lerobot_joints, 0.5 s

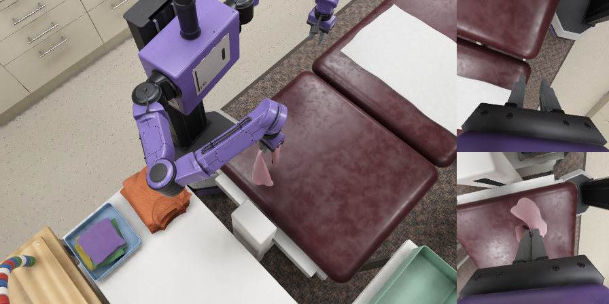R joints 97 42 105 107 -28 -136 39, 450 -137 1016, 0 0 -100, -98 17 0, 6. L joints 91 105 102 132 55 123 -105, 329 407 942, 0 0 -100, -100 0 0, 30. Torso joints 671. Base. Camera 654 -547 2024, -26 30 -92, 80 60 -4
{"right_j1.pos": 96.7, "right_j2.pos": 42.4, "right_j3.pos": 105.0, "right_j4.pos": 107.4, "right_j5.pos": -27.7, "right_j6.pos": -136.3, "right_j7.pos": 38.7, "right_grip.pos": 6, "left_j1.pos": 90.5, "left_j2.pos": 105.0, "left_j3.pos": 101.8, "left_j4.pos": 132.0, "left_j5.pos": 55.3, "left_j6.pos": 123.2, "left_j7.pos": -105.3, "left_grip.pos": 32, "t1.pos": 671.1, "forward.pos": 0.0, "left.pos": 0.0, "turn_left.pos": 0.0}

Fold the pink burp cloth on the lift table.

{"right_j1.pos": 92.9, "right_j2.pos": 38.8, "right_j3.pos": 103.8, "right_j4.pos": 103.4, "right_j5.pos": -28.9, "right_j6.pos": -135.6, "right_j7.pos": 41.5, "right_grip.pos": 0, "left_j1.pos": 90.5, "left_j2.pos": 105.1, "left_j3.pos": 101.6, "left_j4.pos": 132.0, "left_j5.pos": 55.3, "left_j6.pos": 122.9, "left_j7.pos": -105.2, "left_grip.pos": 32, "t1.pos": 672.3, "forward.pos": 0.0, "left.pos": 0.0, "turn_left.pos": 0.0}
